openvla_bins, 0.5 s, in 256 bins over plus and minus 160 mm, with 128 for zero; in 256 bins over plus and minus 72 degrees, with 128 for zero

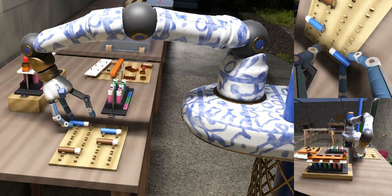R -224 67 1171, 38 85 35, -92 32 22, 53, tips 0 -61 147, 18 10 147, -18 10 147. Base. Camera 557, 5 -92 -39

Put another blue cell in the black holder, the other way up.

128 128 129 128 129 126 94 128 128 128 128 128 128 128 128 128 128 128 128
